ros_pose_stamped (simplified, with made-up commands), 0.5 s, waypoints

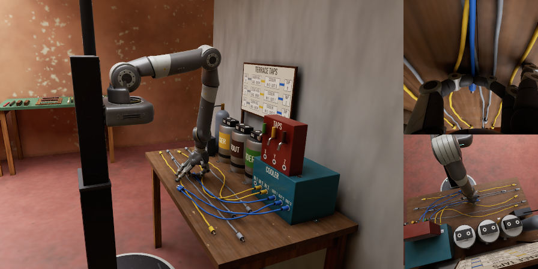R 450 129 9, 0 23 -97, -98 18 5, 0, tips 0 -8 158, 30 114 166, 0 15 159, -30 105 172. Base. Camera -150 -1258 696, 40 87 -28, 91 -41 2
pose: {position: {x: 0.4497, y: 0.1291, z: 0.0094}, orientation: {x: -0.634, y: 0.764, z: 0.092, w: 0.074}}
gripper: {position: 0.0000}
thumb: {thumb_x: 0.0000, thumb_y: -0.0077, thumb_z: 0.1579}
index: {index_x: 0.0303, index_y: 0.1145, index_z: 0.1656}
middle: {middle_x: 0.0000, middle_y: 0.0146, middle_z: 0.1587}
ring: {ring_x: -0.0303, ring_y: 0.1052, ring_z: 0.1715}
base: {forward: 0.0000, left: 0.0000, turn_left: 0.000}

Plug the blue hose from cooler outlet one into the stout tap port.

pose: {position: {x: 0.4511, y: 0.1293, z: 0.0609}, orientation: {x: -0.634, y: 0.764, z: 0.088, w: 0.079}}
thumb: {thumb_x: 0.0000, thumb_y: 0.0034, thumb_z: 0.1506}
index: {index_x: 0.0303, index_y: 0.1056, index_z: 0.1716}
middle: {middle_x: 0.0000, middle_y: -0.0014, middle_z: 0.1503}
ring: {ring_x: -0.0303, ring_y: 0.0936, ring_z: 0.1773}
